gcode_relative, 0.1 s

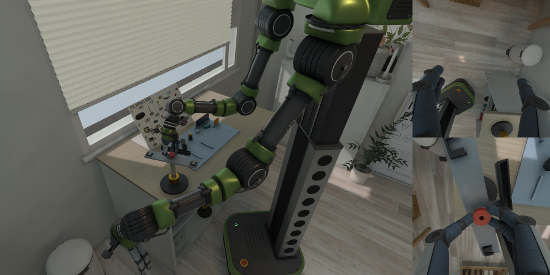R 546 -54 1016, -1 -1 -100, -50 -86 2, 22, tips 0 -21 144, 12 19 146, -12 18 145. L 671 438 1020, 9 3 -100, 79 -61 6, 126, tips 0 75 145, 12 -74 147, -12 -74 147. Base. Camera 465 862 1803, -8 -79 -60, -100 9 1

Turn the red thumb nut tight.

T1 G91 G1 X0.5 Y0.1 Z-0.3 A0.0 B0.1 C-5.9 S25.4
T1 M100 (thumb) 0.0 -3.2 0.5
T1 M100 (index) 0.0 2.5 0.5
T1 M100 (middle) 0.0 2.0 0.5
